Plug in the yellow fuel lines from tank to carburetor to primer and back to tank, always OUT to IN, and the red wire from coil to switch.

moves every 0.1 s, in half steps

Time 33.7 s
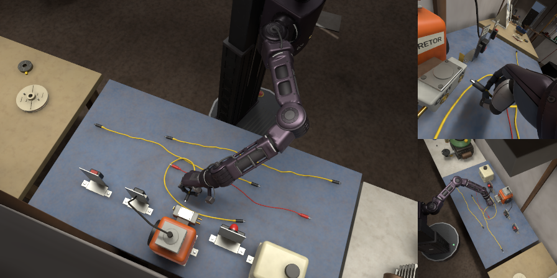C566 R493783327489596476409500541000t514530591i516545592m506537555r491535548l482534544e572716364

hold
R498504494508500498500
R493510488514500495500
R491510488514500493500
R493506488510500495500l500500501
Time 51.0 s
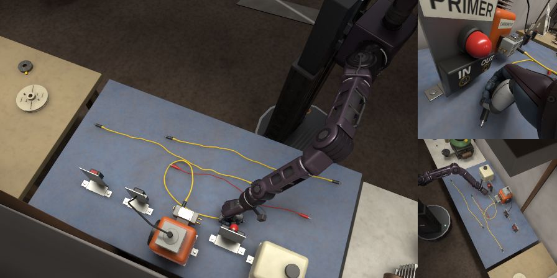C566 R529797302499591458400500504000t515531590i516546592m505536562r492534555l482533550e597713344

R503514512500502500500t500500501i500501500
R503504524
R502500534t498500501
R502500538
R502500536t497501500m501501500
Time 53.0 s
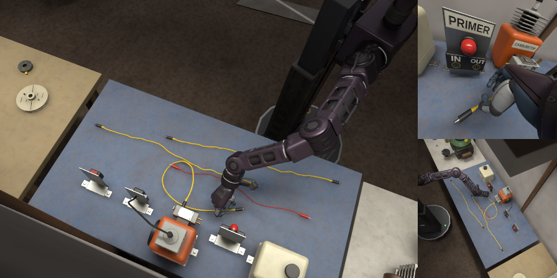C566 R526788312525593471424500435008t514524590i515554591m506537562r492534555l482533550e587712350

R494490500500464502500
R494490500500464502500
R496490502500464502500
R496490502500462502500
R496490500500464502500
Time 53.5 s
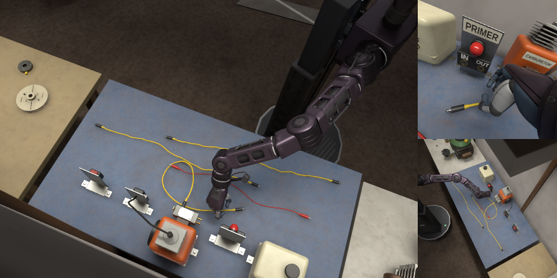C566 R524785312531593481447500415008t514524590i515554591m506537562r492534555l482533550e579718356

R496492500500466502500
R498492502500470502500
R498492502500474502500
R500492502500482500500
R504494504500486500500e469540558
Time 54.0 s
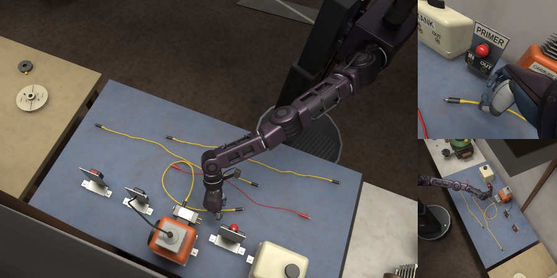C566 R522784313534594492475500403008t514524590i515554591m506537562r492534555l482533550e569728369

R508496504
Re495510512
hold
hold
hold
R506498502
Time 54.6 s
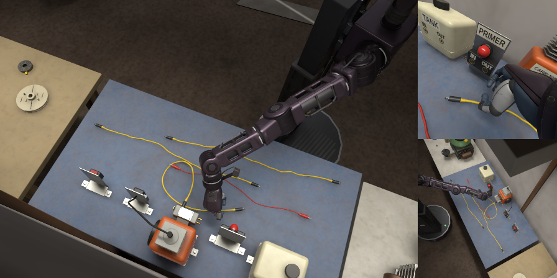C566 R523784313534594493478500403008t514524590i515554591m506537562r492534555l482533550e566731374

hold
R508498500e506492492
Re506492492
hold
hold
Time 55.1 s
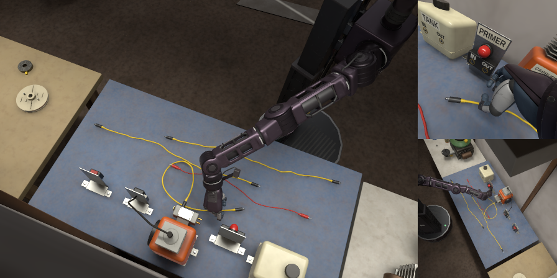C566 R523784313534594492478500403008t514524590i515554591m506537562r492534555l482533550e567730373

hold
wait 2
R506496500e498506508
R508496500 B500500499
R508498502
R508498502e505492488 B499500499
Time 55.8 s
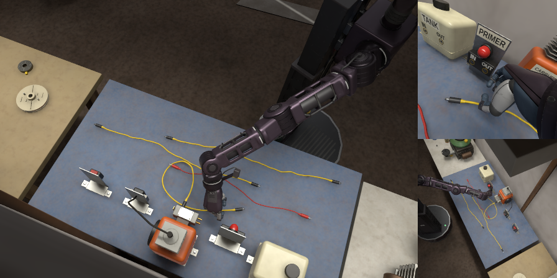C566 R523783312534594492478500403008t514524590i515554591m506537562r492534555l482533550e567731374

R510498499e505482480 B499499499
Re507484486 B499499499
R510498499500498500500 B500500499
B500500499
R508496502
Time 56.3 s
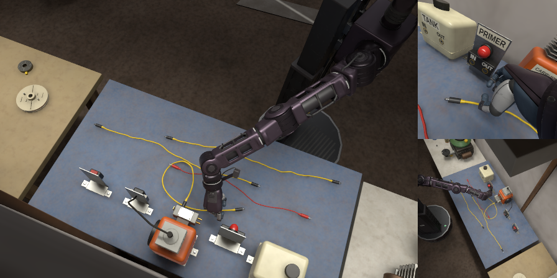C566 R523783312534594492478500402008t514524590i515554591m506537562r492534555l482533550e567729372

R508498502e509490489 B500500499
hold
hold
hold
hold
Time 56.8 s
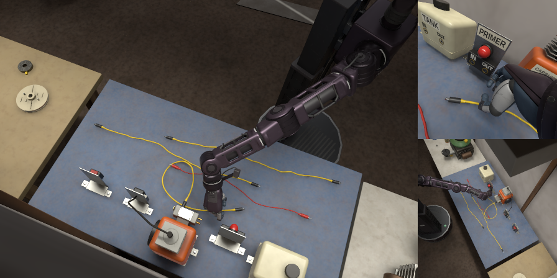C566 R523784312534594492478500402008t514524590i515554591m506537562r492534555l482533550e568727370

R508500506500494500500
R510498505500492502500
R508498506500494502500e491526519
Re491530521
hold
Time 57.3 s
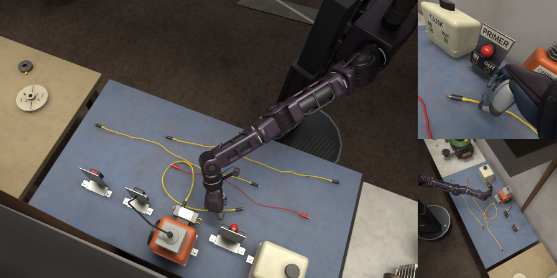C566 R523784313533594494482500402008t514524590i515554591m506537562r492534555l482533550e566732374

hold
hold
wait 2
B497498496
B489494483
B477488466
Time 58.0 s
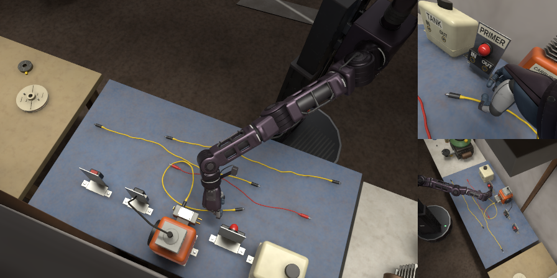C566 R522784314533594494481500402008t514524590i515554591m506537562r492534555l482533550e562732376

B465483451
B458479441
B455478435
B455478435
B459480442
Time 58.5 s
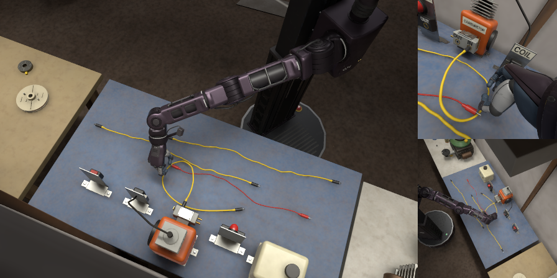C566 R474784350532594487462500408008t514524590i515554591m506537562r492534555l482533550e525732405

B467484453
B479489469
B491495486
hold
hold
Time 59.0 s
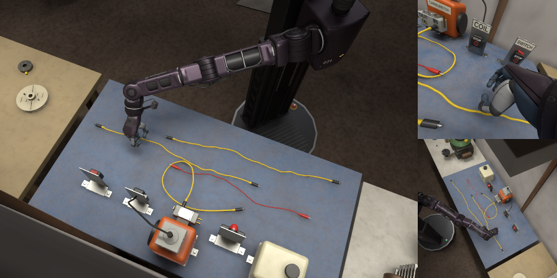C566 R449784377530594483451500413008t514524590i515554591m506537562r492534555l482533550e510732421

hold
hold
hold
hold
hold
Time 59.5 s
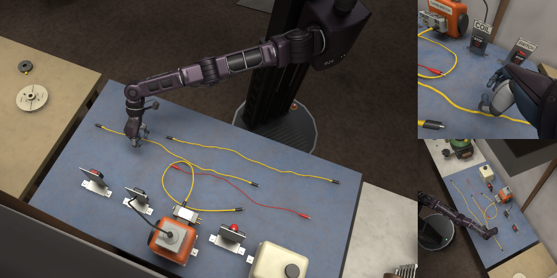C566 R449784377530594483451500413008t514524590i515554591m506537562r492534555l482533550e510733421

hold
R510498495
R515500485500496498500e501492488
R526500468498492498500e504484466
R537500450498490498500e505478454
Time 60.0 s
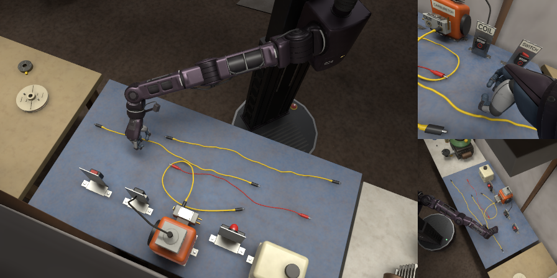C566 R452784373531594484453500412008t514524590i515554591m506537562r492534555l482533550e510731418

R550498433498486496500e511472441
R564498422498482494500
R577496415498480494500
R591488413498478496500
R603482416500476496500e543440415
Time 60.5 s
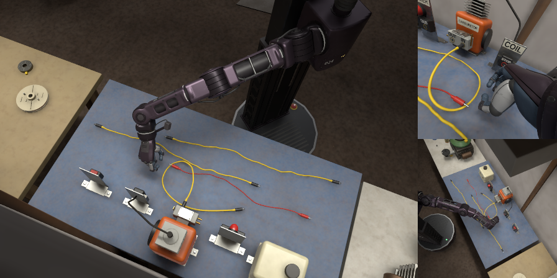C566 R468784352538592487468500405008t514524590i515554591m506537562r492534555l482533550e516720399

R614476421500474496500
R620474433500474498500
R623468445500476500500
R624464459500476502500
R619462473500478502500
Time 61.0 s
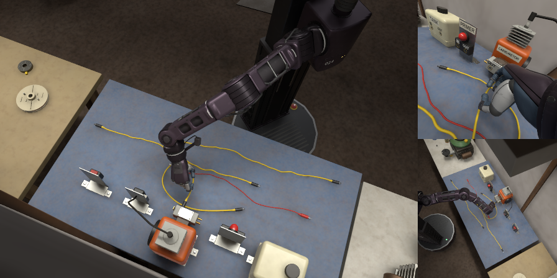C566 R500777335540592496491499400008t514524590i515554591m506537562r492534555l482533550e534701379

R611462485500480502500
R602464496500482504500
R588468505500486504500e571454478
R575472510500488504500
R559478513502490504500
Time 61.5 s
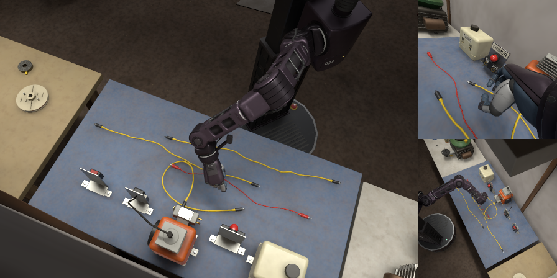C566 R525768334536593501506499400008t514524590i515554591m506537562r492534555l482533550e554686371

R545482511502494504500
R529488508500496502500
R512494505
hold
hold
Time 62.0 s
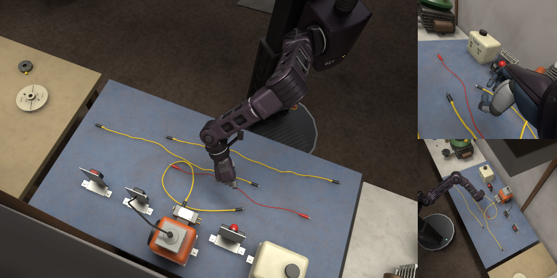C566 R532766335534594503509500400008t514524590i515554591m506537562r492534555l482533550e560682371

hold
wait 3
R500500502
R500500504
hold
hold
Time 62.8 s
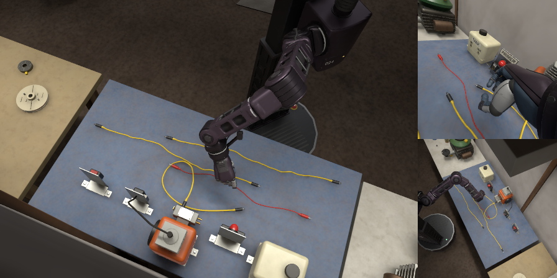C566 R531766335534594503509500400008t514524590i515554591m506537562r492534555l482533550e559682371

R500500498
R493512482
R486528465
R477546443
R472554434
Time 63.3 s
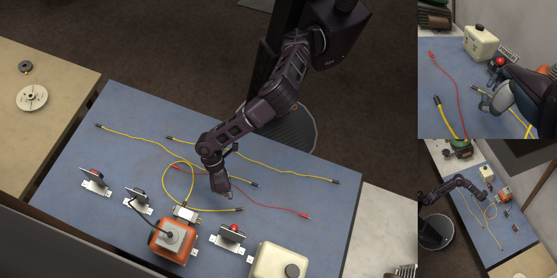C566 R528772328534594504510500400008t514524590i515554591m506537562r492534555l482533550e556689369

R472552436
R477544443
R484532459
R488522473
R495512484
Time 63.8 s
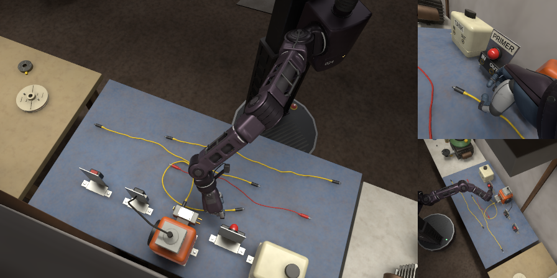C566 R522783314534594504509500400008t514524590i515554591m506537562r492534555l482533550e549707367

hold
hold
hold
R514512503500500496500
R528526506501500490500
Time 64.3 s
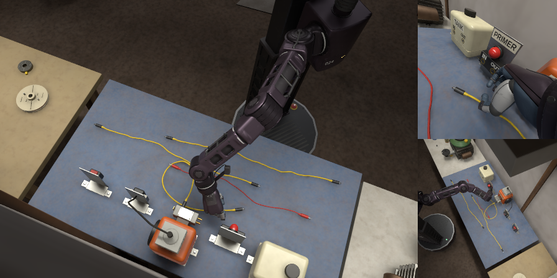C566 R524785314536593503509500400008t514524590i515554591m506537562r492534555l482533550e549708367

R541538508501498486500
R545544507501498484500e508542492
R534544506501500488500
R522540505500500492500
R512532503500500496500e504536500
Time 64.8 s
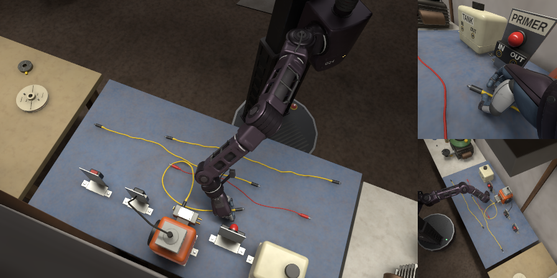C566 R532796315546589504510500401008t514524590i515554591m506537562r492534555l482533550e550717366

R504522502e506530500
R504510502e504516500
R502502502e500506502
Re500504502
hold
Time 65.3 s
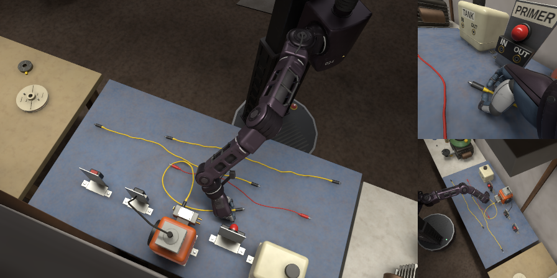C566 R533799315546589505510500401008t514525590i515554591m506537562r492534555l482533550e551721365

hold
Rt500505500i500495500
hold
hold
Ri501495500
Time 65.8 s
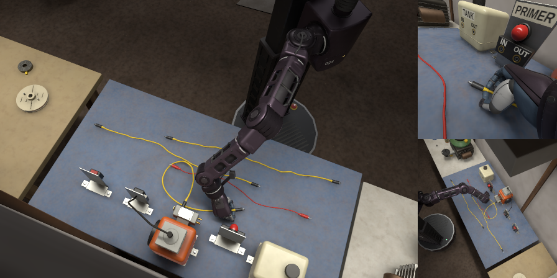C566 R533799315546589505510500401002t515529590i515550592m506537562r492534555l482533550e551721365

Ri501495500
Rt500502500i501495500
Rt500501500i499500500
Rt500502499i500497498
Rt500506497i501494496m499499497r500500498l500500498
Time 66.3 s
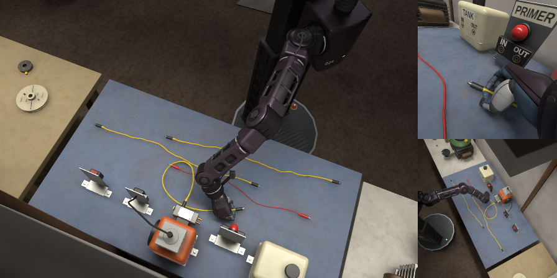C566 R533799315546589505510500401000t515530590i515547592m506537562r492534555l482533550e551721365

Rt501508496i502491495
Rt500505498i501494497m500500497r500500497
Rt500503499i500496499m500500497l501500498
Rr500500498
Ri501496498m500500497r500500498l500500498
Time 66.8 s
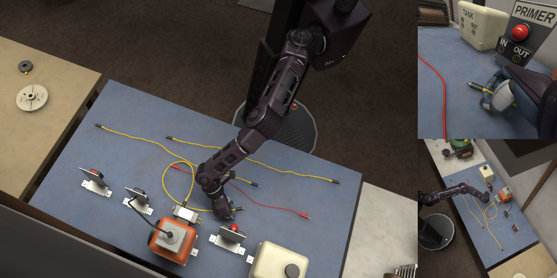C566 R533799315546589505510500401000t515530590i516545592m505537557r492534552l483533547e551721365

Rr500500498l500500498
R502496502
R502480502
R502460502
R502434504r500501499l500501499
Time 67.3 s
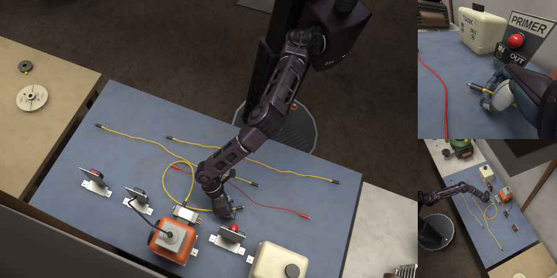C566 R533793315546589505510500401000t515530590i516545592m505537556r492534550l482533545e552717365

R506414504500502500500
R512412501500512500500t500504498i500495498
R518424499500522500500t501505498i501494497m500501499r499501499e536424500
R524452501500530502500t501506497m500501498l500501499e538436500
R526480502500534502500t501507497i502493496r500501498
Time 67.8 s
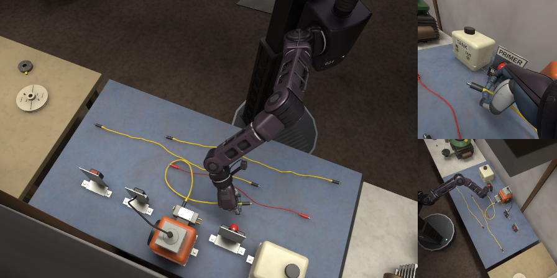C566 R537775314545589496492500400000t515530590i516545592m505538554r491535549l482534544e561698364

R526494500500536502500i501494496m500500498
R528498498500536502500t500504498i500496498m500500499r500501499
R530496500500536502500m500500501
R528496500500538500500r500500501l500500501
R528496500500538500500
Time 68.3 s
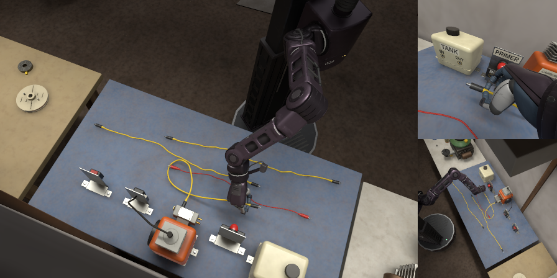C566 R543774313541589481458499409000t515530590i517545592m505538554r492536548l482535544e574690363

R528496500500536502500
R528496500502536502500e554488503
R530496500502538502500e556490505
R530496500500538502500e558492507
R528496498500536502500e560498506
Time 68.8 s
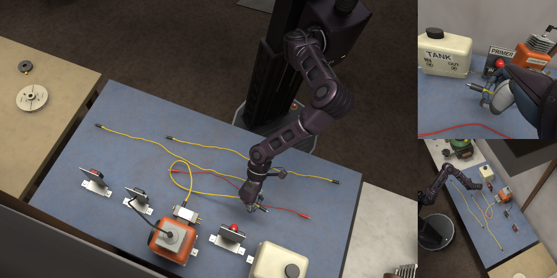C566 R551774312530590469429499429000t514530590i516545592m505538555r492536549l482535544e590686364

R528498496500536500500
R526500492500538500500
R523504489502538502500
R523508485502538502500
R523510485500536502500
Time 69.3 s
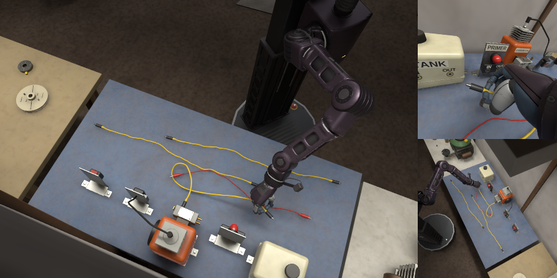C566 R556775309517590461409499458000t514530590i516545592m505538555r492536549l482535544e605689366

R523510485500536500500
R521508483500538500500
R521510483502538500500
R521510483502538502500
R521510483502538502500
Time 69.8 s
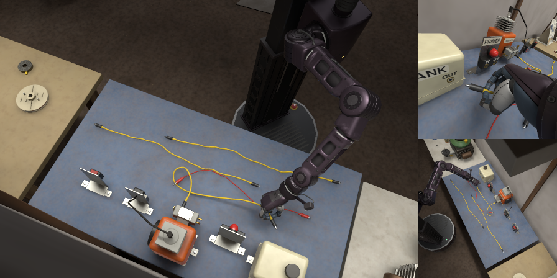C566 R561778304502591459400499492000t514530590i516545592m505538555r492536549l482535544e613695367

R523510485500538500500
R523510485500538500500
R519508483500536500500
R519508483502534500500
R517508487502530500500
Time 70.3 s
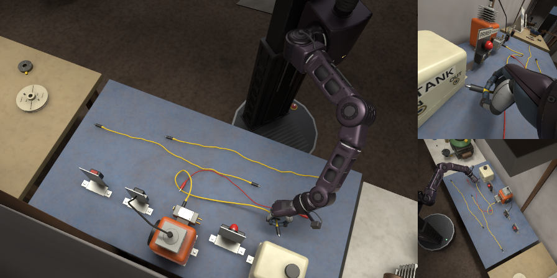C566 R567781298489591461403499526000t514530590i516545592m505538555r492536549l482535544e614705365

R514506491500526500500
R510502493500520500500
R508502496500514500500
R504500498
R502500502500502500500
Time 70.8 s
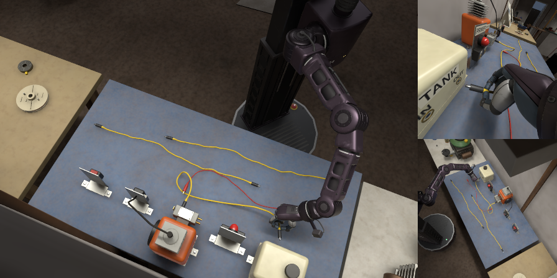C566 R568782297484592463408499539000t514530590i516545592m505538555r492536549l482535544e612712363

R502498502
hold
hold
hold
R500498504500502500500
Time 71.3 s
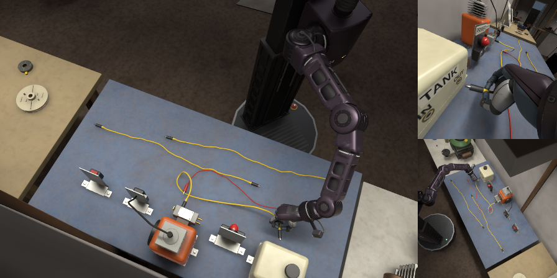C566 R568782297484592463408499539000t514530590i516545592m505538555r492536549l482535544e612712363

R500500502500508500500
R500502498502514498500
R498504496504520498500e475538489
R496504496504524498500
R500504496502522498500
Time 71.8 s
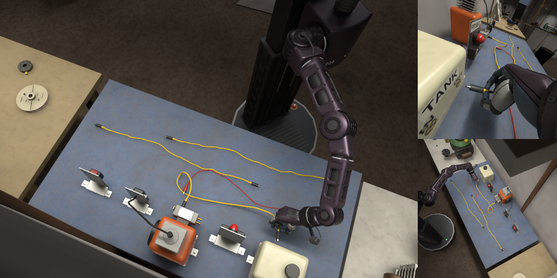C566 R568784296480593468414499552000t514530590i516545592m505538555r492536549l482535544e606719361

R500504498502518498500
R500504500502510500500
R498502498500504500500
R498498498
hold
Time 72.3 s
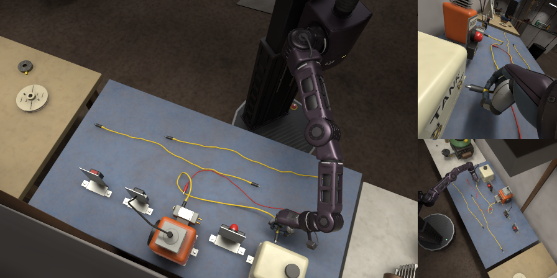C566 R567785294478593471419499559000t514530590i516545592m505538555r492536549l482535544e597728359

hold
hold
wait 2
R500496506
hold
hold
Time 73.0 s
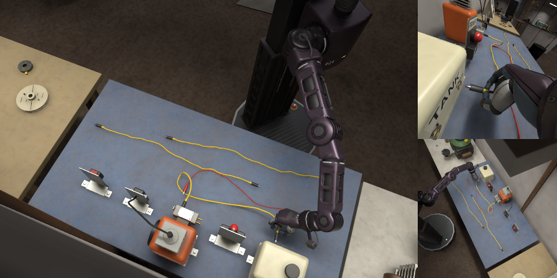C566 R567784295478593471419500559000t514530590i516545592m505538555r492536549l482535544e598726359

hold
R503500510e508482500
R503498520e526466500
R507496524e536466504
R507494524e534474504
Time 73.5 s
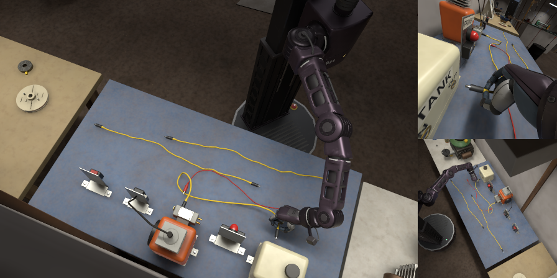C566 R568785298478593471419500559000t514530590i516545592m505538555r492536549l482535544e603721360

R507492522e530474506
R509486519t501505498e529474508
R507488514500502500500e514486505
Re502498502
hold
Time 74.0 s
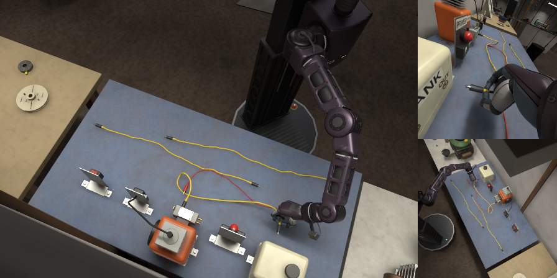C566 R569783301478593471420500559000t514530590i516545592m505538555r492536549l482535544e609716362

hold
R493502484504500498500
R488508469508498496500
R486510475i500495497
R491502490t501506498
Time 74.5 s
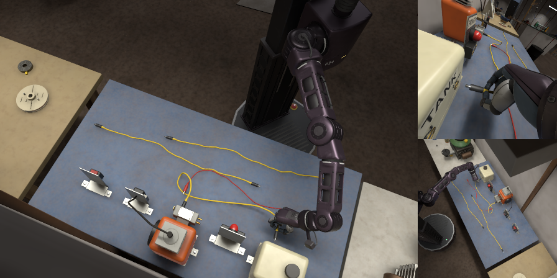C566 R567785296480595474419499559000t514530590i516545592m505538555r492536549l482535544e598725359

Rt501505498m500500499r500500499l500500499
Ri501496498
Rm500499500r499500500l501500500
Rr500500501
Rm500500501
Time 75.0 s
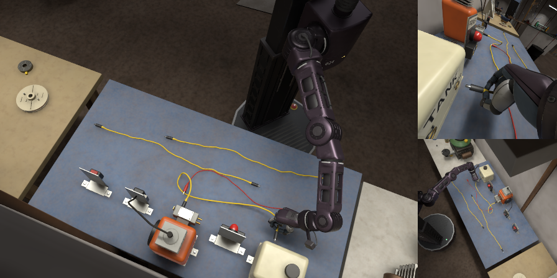C566 R567784296480595474419499559000t514530591i516545592m505537554r492536549l482535544e597726359

hold
R502498506
R503500514
R505498522
R507496524
